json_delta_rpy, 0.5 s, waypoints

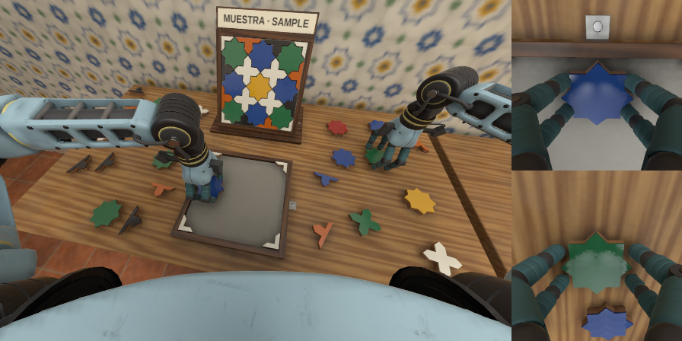R 444 -380 20, 0 0 -100, -99 12 0, 62, tips 19 -39 131, 19 39 131, -19 39 131, -19 -39 131. L 332 123 31, 0 0 -100, 98 -18 -1, 50, tips 19 34 131, 19 -32 131, -19 -32 131, -19 34 131. Base. Head 0 57. Camera 123 -1 439, 54 0 -84, 0 -100 0

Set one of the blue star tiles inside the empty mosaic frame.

{"right": {"position": {"x": 0.2, "y": -0.2, "z": -1.2}, "rotation": {"roll": 0.0, "pitch": -0.1, "yaw": 0.1}, "grip": 0.47, "thumb": {"thumb_x": 0.0, "thumb_y": 5.0, "thumb_z": 0.0}, "index": {"index_x": 0.0, "index_y": -5.0, "index_z": 0.0}, "middle": {"middle_x": 0.0, "middle_y": -5.0, "middle_z": 0.0}, "ring": {"ring_x": 0.0, "ring_y": 5.0, "ring_z": 0.0}}, "left": {"position": {"x": -0.1, "y": 0.1, "z": -1.2}, "grip": 0.33, "thumb": {"thumb_x": 0.0, "thumb_y": -0.5, "thumb_z": 0.0}, "index": {"index_x": 0.0, "index_y": 0.9, "index_z": 0.0}, "middle": {"middle_x": 0.0, "middle_y": 0.9, "middle_z": 0.0}, "ring": {"ring_x": 0.0, "ring_y": -1.5, "ring_z": 0.0}}, "head": {"pan": -0.2, "tilt": 0.0}}
